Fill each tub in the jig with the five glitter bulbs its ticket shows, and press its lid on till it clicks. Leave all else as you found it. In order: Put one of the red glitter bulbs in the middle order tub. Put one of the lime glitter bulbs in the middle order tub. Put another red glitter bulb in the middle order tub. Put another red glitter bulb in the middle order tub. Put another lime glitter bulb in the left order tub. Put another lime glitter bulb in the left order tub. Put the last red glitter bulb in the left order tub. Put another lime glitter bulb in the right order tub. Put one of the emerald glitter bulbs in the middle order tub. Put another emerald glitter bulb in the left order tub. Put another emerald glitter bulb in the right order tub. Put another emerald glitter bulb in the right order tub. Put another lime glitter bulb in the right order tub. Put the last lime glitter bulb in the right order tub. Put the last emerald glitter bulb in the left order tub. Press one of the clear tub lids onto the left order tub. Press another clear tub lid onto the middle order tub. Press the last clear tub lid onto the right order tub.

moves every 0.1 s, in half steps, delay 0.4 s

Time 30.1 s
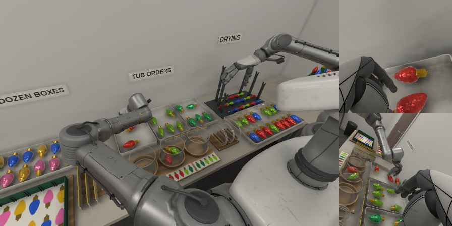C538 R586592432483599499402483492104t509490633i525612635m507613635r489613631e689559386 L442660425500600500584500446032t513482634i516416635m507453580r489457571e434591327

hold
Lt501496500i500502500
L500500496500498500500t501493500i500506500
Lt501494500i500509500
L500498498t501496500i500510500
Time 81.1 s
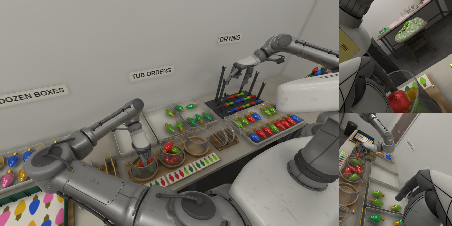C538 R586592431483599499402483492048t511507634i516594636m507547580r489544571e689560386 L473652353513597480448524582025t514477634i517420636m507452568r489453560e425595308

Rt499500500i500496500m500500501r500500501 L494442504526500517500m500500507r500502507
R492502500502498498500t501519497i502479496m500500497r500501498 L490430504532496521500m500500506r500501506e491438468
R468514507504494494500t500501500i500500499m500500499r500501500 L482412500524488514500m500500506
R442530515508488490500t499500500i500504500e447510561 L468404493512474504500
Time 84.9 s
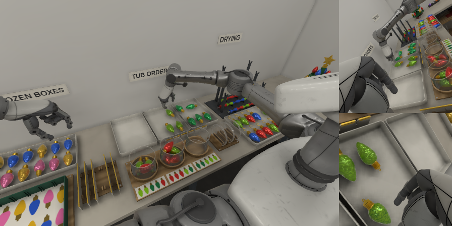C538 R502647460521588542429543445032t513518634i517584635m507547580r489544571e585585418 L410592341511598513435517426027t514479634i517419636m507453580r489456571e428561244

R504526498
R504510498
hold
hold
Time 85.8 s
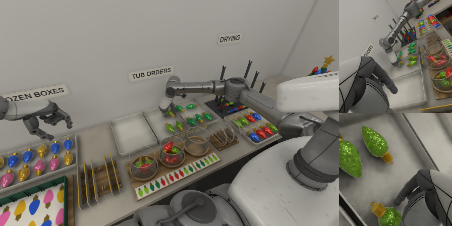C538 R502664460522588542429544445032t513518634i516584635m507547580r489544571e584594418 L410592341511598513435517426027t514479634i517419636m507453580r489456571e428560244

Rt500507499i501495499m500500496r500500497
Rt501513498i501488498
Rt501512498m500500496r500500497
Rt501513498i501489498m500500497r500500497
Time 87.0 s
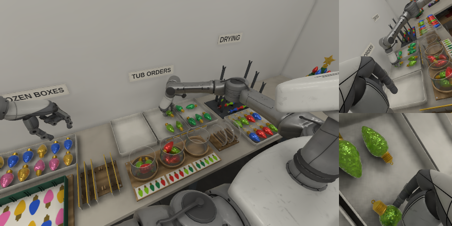C538 R502664460522588542429544445020t514525634i517576635m507547572r489545564e584594418 L410592341511598513435517426027t514479634i517419636m507453580r489456571e428560244

R510374484492500506500t500512497e512434504
R525376458486500508500t500512497m500501499
R541398431482500508500t500512497
R558436403480502510500t501513497
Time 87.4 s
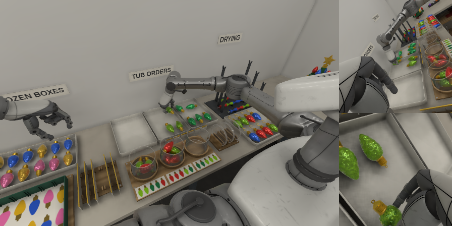C538 R502654460521588542429543445020t515526634i517576635m507548569r489546561e585590418 L410592341511598513435517426027t514479634i517419636m507453580r489456571e428560244

R568470385478502510500t500513497e606484516
R572488377478502510500t500513497
R570494375478502510500t500513497
R570496373476502510500t500513497
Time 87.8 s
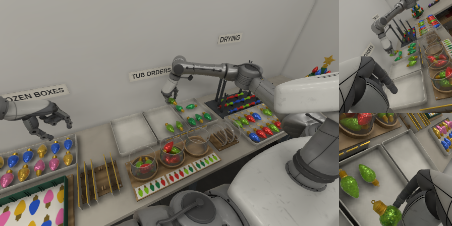C538 R507632450516593533427534441020t514525634i516575635m507549567r489546561e595577420 L410592341512598513435517426027t514479634i517419636m507453580r489456571e428560244

R570498373476502510500t500513497i502489498e586508498
R570496373476502510500t500513497e586500492
R568502377478502510500t500513497
R562516389480500508500t500512497
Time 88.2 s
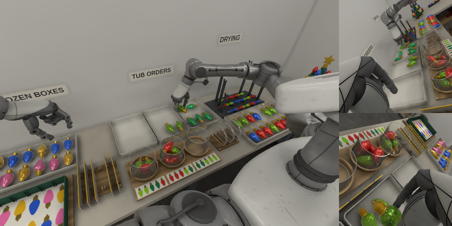C538 R520629424509597521424520438020t514525634i516575635m507549567r489546561e617575423 L410592341512598513435517426027t514479634i517419636m507453580r489456571e427561244

R550532413482500508500t500512497
R529552449t500512497
R514562478t500512498
R504566492t500512498
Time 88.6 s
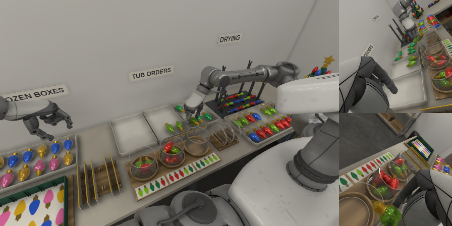C538 R533629399502600507422506437020t514526634i517576635m507549567r489546561e635575421 L410592341512598513435517426027t514479634i517419636m507453580r489456571e427561244

R502564496498500500500t500512498e494538504
R502564498t500512497e492534504
R504560500498500502500t500512497
R502560498496500506500t500512497
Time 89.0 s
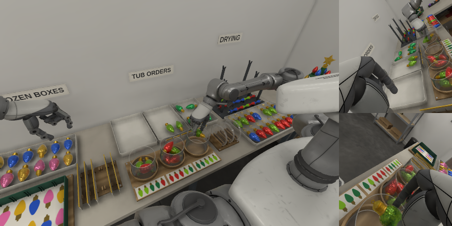C538 R538640389500600501422501437020t514526634i517576635m507549567r489546561e642582420 L410592341511598513435517426027t514479634i517419636m507453580r489456571e427561244

R500554498494500510500t500512497
R500542498492500512500t500512497
R500528498494500512500t500512497
Rt500512497
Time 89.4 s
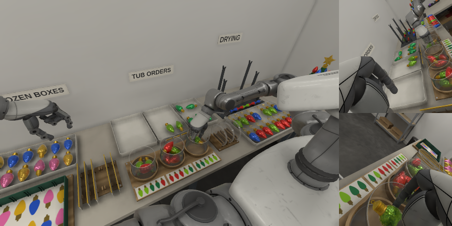C538 R538653389500600499422499437020t514526634i517576635m507549567r489546561e642589421 L410592341511598513435517426027t514479634i517419636m507453580r489456571e427560244

R502502498t500512498 L502498498
Rt500512498
Rt500512498
Rt500508499i500493499
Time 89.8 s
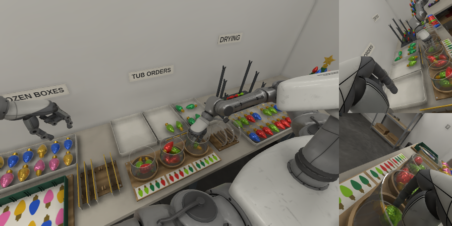C538 R537661389492600494423490437020t514526634i517576635m507549567r489546561e644597420 L410592341511598513435517426027t514479634i517419636m507453580r489456571e427560244

Rt500501500i500499500
R502496500t500499500i500501500
hold
R502494500t500499500i500501500
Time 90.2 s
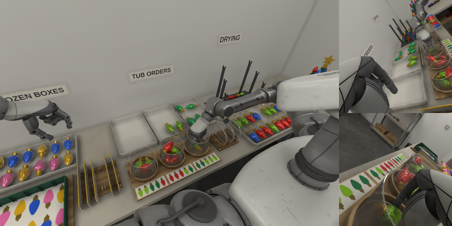C538 R537661389492600494423490437020t514525634i517576635m507549567r489546561e645598420 L410592341511598513435517426027t514479634i517419636m507453580r489456571e427560244

R502496498498500500500i500501500
R502496498t499497499i500503500
R502496498500500500500m500499504r500499503
R502488500m500499506r500498505
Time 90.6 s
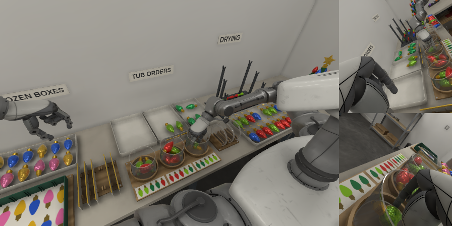C538 R537661389492600494423490437023t514524634i517577635m507549567r489546561e645598420 L410592341511598513435517426027t514479634i517419636m507453580r489456571e427560244

R504472500t500499500m500499505
R504454500502500498500m500499503r500499503
R504438498504500494500m500499504r500499504
R502428498506500492500m500499505r500499504
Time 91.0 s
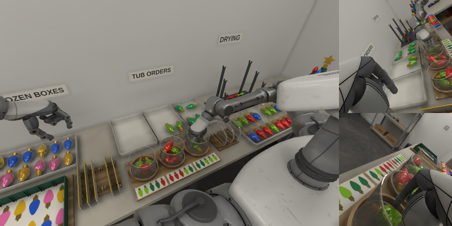C538 R537660389492600494423490437027t514521634i517580635m507548569r489546562e645597420 L410592341511598513435517426027t514479634i517419636m507453580r489456571e427560244

R504424500508500490500i499501500m500500505r500500504
R506420506506500492500m500500504r500500503
R508412516504502494500e496440498
R511422538502506496500e510450494
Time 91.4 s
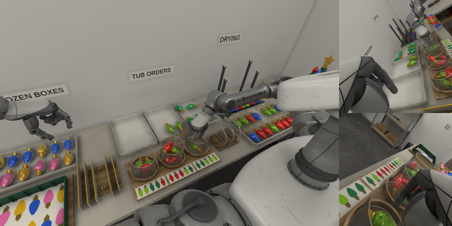C538 R538650389495600496422493437027t514521634i517580635m507547575r489544567e645592420 L410592341511598513435517426027t514479634i517419636m507453580r489456571e427560244

R520456578500514498500e528470489
R528492615500520500500
R531510631500522500500
R531514631500522500500
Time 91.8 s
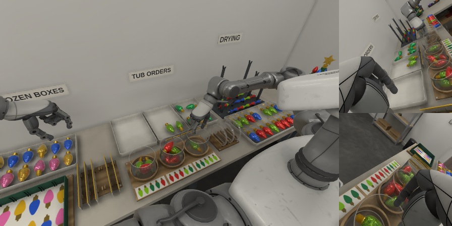C538 R539633391500600500422500438027t514521634i516581635m507547580r489543571e644581420 L410592341511598513435517426027t514479634i517419636m507453580r489456571e427559244

R533518631500520500500
R532528627502520500500
R528544617502518500500e496526504
R524556598502514500500e490528506
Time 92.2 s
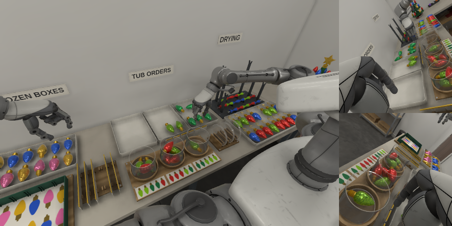C538 R544631414500600499414500449027t514521634i516581635m507547580r489543571e650578418 L410592341511598513435517426027t514479634i517419636m507453580r489456571e427560244

R519558574502510500500e484526508
R513550548e486526506 Le496510508
R508526522e490520506
R502506504e494504502
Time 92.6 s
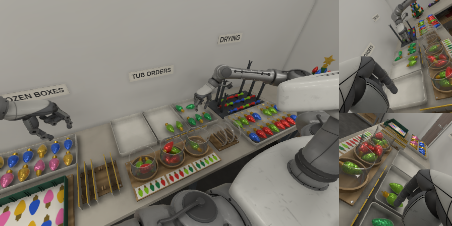C538 R550638439500600499408499461027t514521634i516581635m507547580r489543571e652582417 L410592341511598513435517426027t514479634i517419636m507453580r489456571e427560244

Re496502502 Le498498506
hold
R502498500
hold
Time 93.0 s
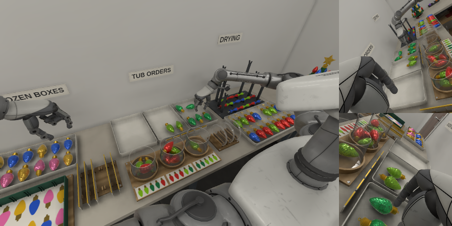C538 R552646448500600499407499464027t514521634i516581635m507547580r489543571e650587418 L410592341511598513435517426027t514479634i517419636m507453580r489456571e427560244

hold
R500526500500498500500t500498500i500501500
R500554502t499497500i500503500
R502570502500496500500
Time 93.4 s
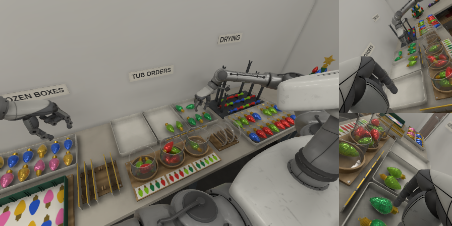C538 R552646448500600500407500464027t514521634i516581635m507547580r489543571e650587418 L410592341511598513435517426027t514479634i517419636m507453580r489456571e427560244

R502568502
R502558498
R502544498502500500500
R502524498
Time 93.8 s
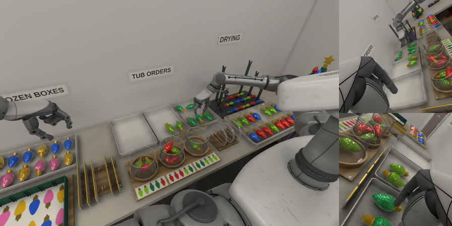C538 R551653448500600499407500463030t513519634i516583635m507547580r489543571e649590419 L410592341511598513435517426027t514479634i517419636m507453580r489456571e427560244

hold
hold
hold
Rt500504500i500496500
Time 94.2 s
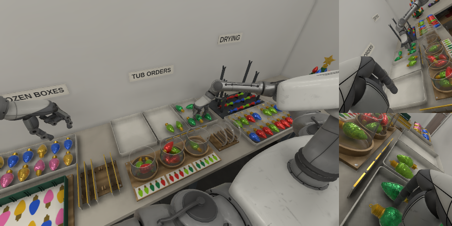C538 R551665448500600500408500462031t513518634i516584635m507547580r489543571e648596419 L410592341511598513435517426027t514479634i517419636m507453580r489456571e428560244

Rt501507500i500493500
Rt501510500i500490500
Rt500502500i500498500
Rt500505499i501494499m500500498r500500499
Rt500510498i501490498m500500496r500500497
Rt501512498i502488498
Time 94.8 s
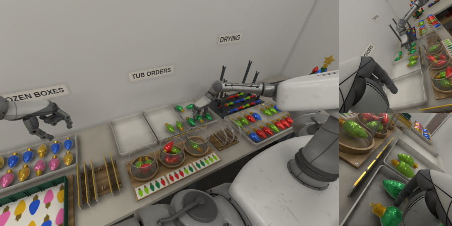C538 R551665448500600500408500462027t514521634i516581635m507547580r489543571e648597419 L410592341511598513435517426027t514479634i517419636m507453580r489456571e427560244

Rt501513498i502487498m500500497r500500497
Rt501513498m500500497r500500497
Rt501513497i501487497m500500497r500500497
Rt501513497m500500497r500500497
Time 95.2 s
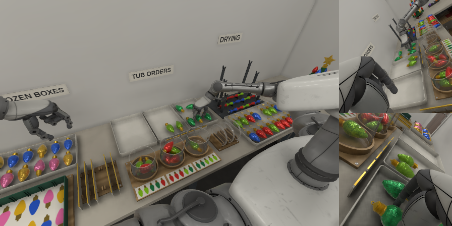C538 R551665448500600500408500462021t514524634i516577635m507547578r489543570e648597419 L410592341511598513435517426027t514479634i517419636m507453580r489456571e427560244

R504484498t501513497m500500497r500501497e498486502
R502456498t501513497i501488497m500500497r500501497
R502422498500502500500t501513497m500500497r500501497
R500396498500504500500t501513497m500501497
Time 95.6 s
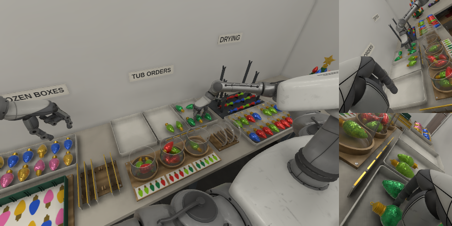C538 R551665448500600500408500462020t514525634i517577636m507547574r489543566e648597419 L410592341511598513435517426027t514479634i517419636m507453580r489456571e427560244

R494380488500506500500t501513497r500501498
R481380466500510500500t501513498e504438496
R465402439500514500500t501513498m500501499r500502499e502444496
R450436411498516500500t501513498e490456500
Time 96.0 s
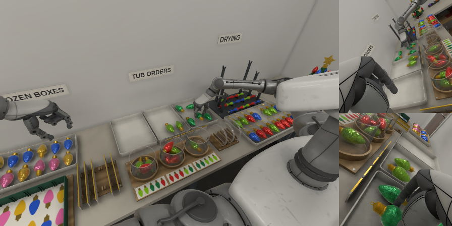C538 R551657448500600500407500462020t514525634i516577635m507547570r489544562e649592419 L410592341511598513435517426027t514479634i517419636m507453580r489456571e427560244

R438468393498518500500t501513497
R432488385498518500500t501513497
R430494383500518502500
R432498385500516502500
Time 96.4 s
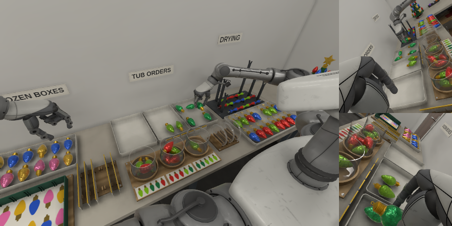C538 R547634442500600501405500469021t514525634i516577635m507548568r489546560e651580418 L410592341511598513435517426027t514479634i517419636m507453580r489456571e427560244

R434498383498516502500
R432496383498518502500
R432498383498518502500
R432498385500518502500
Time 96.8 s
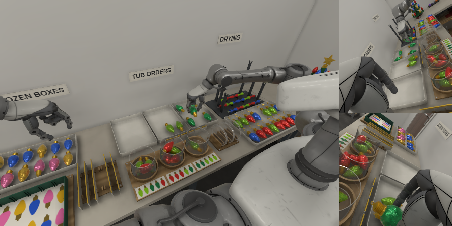C538 R534630420501600501402501481021t514525634i516577635m507548568r489547560e645576419 L410592341511598513435517426027t514479634i517419636m507453580r489456571e427560244

R434502387500516502500
R440508393500516502500
R454526417498514502500e404530494
R475546452498508500500 Le498502504
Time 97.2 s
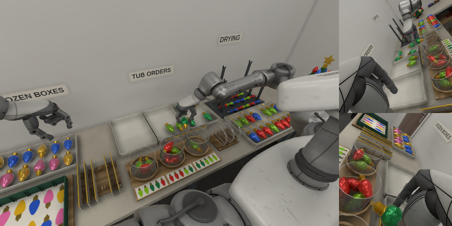C538 R519630396501600500400501493021t514525634i516577635m507548568r489547560e629577423 L410592341511599513435517426027t514479634i517419636m507453580r489456571e427560244

R492556480498502492500
R504550494498500478500
R510544498499500466500
R510532498499500462500
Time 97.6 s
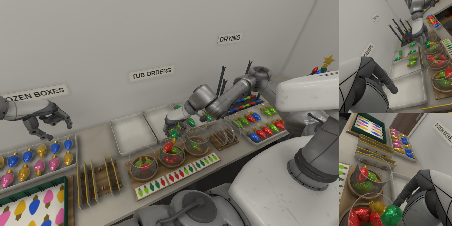C538 R506632375500600500400500504021t514525634i516577635m507548568r489547560e607582423 L410592341511598513435517426027t514479634i517419636m507453580r489456571e427560244

R510522498499500468500
R508512500498500478500
R508508500500500486500
R506506500500500490500
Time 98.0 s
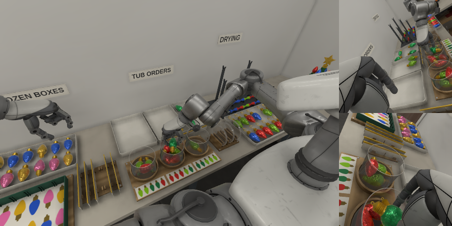C538 R506643372514599499401514505021t514525634i516577635m507548568r489547560e598584422 L410592341511599513435517426027t514479634i517419636m507453580r489456571e427560244

R504506500500500492500
hold
hold
hold
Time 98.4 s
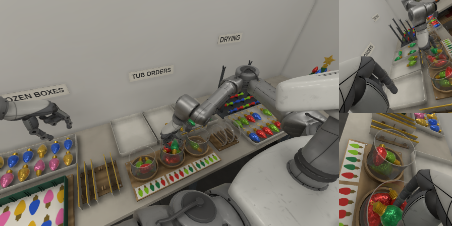C538 R508646372532595498405532505021t514525634i516577635m507548568r489547560e592580420 L410592341511598513435517426027t514479634i517419636m507453580r489456571e427560244

R502496498t501510498i501491498
R502496498t500503500i500497500
Rt500499500i500501500
R502496500
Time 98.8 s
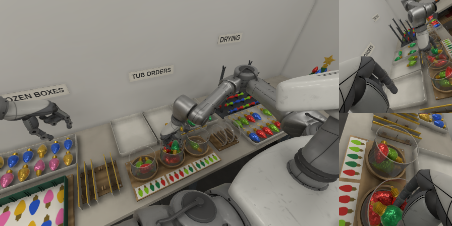C538 R508647372535594498407535505021t514525634i516577635m507548568r489547560e590579419 L410592341511598513435517426027t514479634i517419636m507453580r489456571e427560244

R502494500t500499500
Rt500499500i500501500
R504496500t499497500i500503500
R504492500
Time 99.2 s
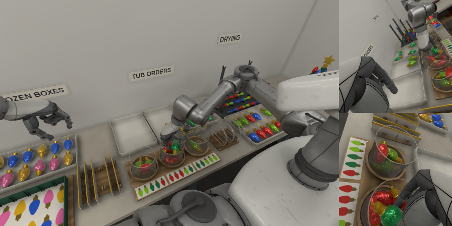C538 R508647372535594498407535505023t514524634i516578636m507548568r489547560e590579419 L410592341511598513435517426027t514479634i517419636m507453580r489456571e427560244

R502474498500500504500i500501500m500499504r500499503
R500454498502500510500m500499506r500499506
R496438500501500530500m500500507
R496430510503502546500i500501500m500500507r500499506
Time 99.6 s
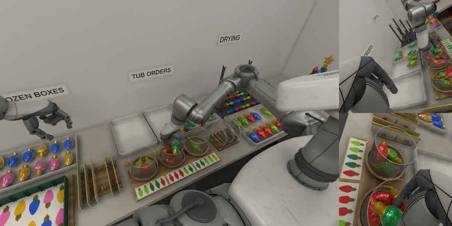C538 R508646372535594498407535505025t514522634i516579635m507548568r489547560e590579419 L410592341511598513435517426027t514479634i517419636m507453580r489456571e427560244

R511442546503514546500i500501500m500500506r500498505
R526460585503526536500m500499505r500498504
R538482615502536520500r500499503
R546498627502540508500
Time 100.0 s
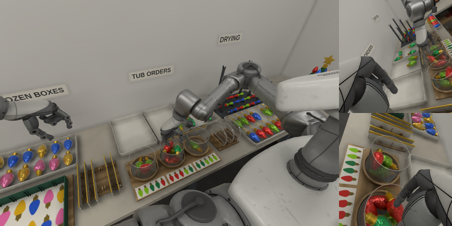C538 R507639372526597499404526505027t514520634i516580635m507547573r489546565e594576420 L410592341512598513435517426027t514479634i517419636m507453580r489456571e427560244

R547506633502540502500e582500500
R549506633500540500500e568500495
R549504635500542500500e562504495
R549506633502542500500e552506495
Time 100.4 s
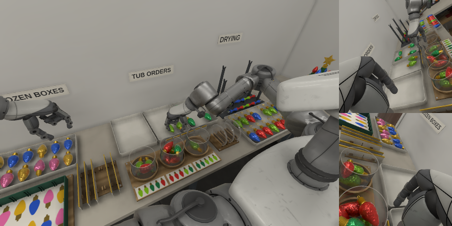C538 R510630387501600500402501521028t514520634i516581635m507547580r489544570e614580424 L410592341511598513435517426027t514479634i517419636m507453580r489456571e427560244

R549506633502540500500e540500493
R549506633502540500500 Le498502506
R547506633502542500500
R547506633502542500500
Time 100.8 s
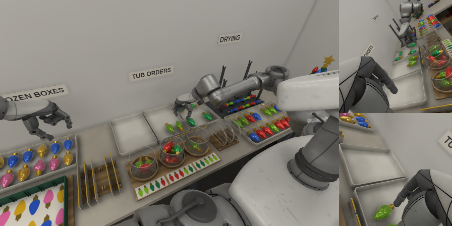C538 R520631415500600499412500548028t514520634i516581635m507547580r489544571e630581423 L410592341511598513435517426027t514479634i517419636m507453580r489456571e427560244

R549510633502542500500
R549512631502540500500
R546532623502538498500
R540550609502536498500
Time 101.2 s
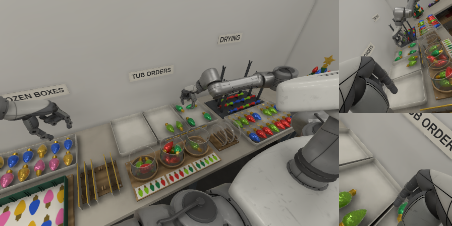C538 R529632442500600500430500571028t514520634i516581635m507547580r489544571e638580422 L410592341511598513435517426027t514479634i517419636m507453580r489456571e427559244

R530560583502530500500
R521554554502520500500
R511534526502510500500
R504512508
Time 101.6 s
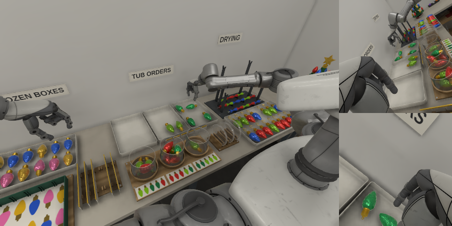C538 R539636469500600499452501588028t514520634i516581635m507547580r489544571e638583422 L410592341511598513435517426027t514479634i517419636m507453580r489456571e428559244

hold
hold
hold
hold
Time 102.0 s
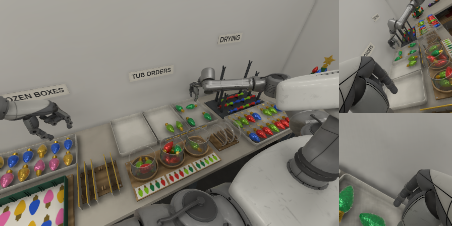C538 R543646482500600499466501594028t514520634i516581635m507547580r489544571e635590422 L410592341511598513435517426027t514479634i517419636m507453580r489456571e428559244

R502526500t500497500i500503500e494510500
R502554502e492526500
R504572502i500502500e490538500
R504572500e490542500
R502556500
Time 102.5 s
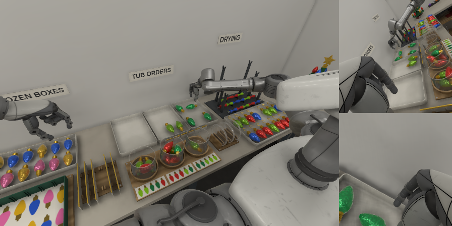C538 R543647482500600500466500594028t514520634i516581635m507547580r489544571e635590422 L410592341511598513435517426027t514479634i517419636m507453580r489456571e428559244

R504544498
R502522498
hold
hold
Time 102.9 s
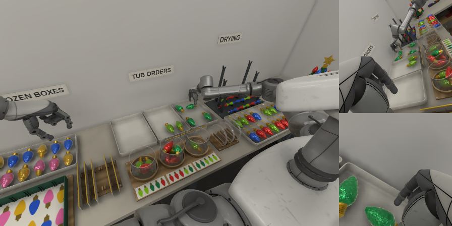C538 R543659483500600500466500594031t513517634i516584635m507547580r489544571e634596422 L410592341511598513435517426027t514479634i517419636m507453580r489456571e428560244

hold
Rt501504500i500497500
Rt501508500i500493500
Rt502511500i500490500
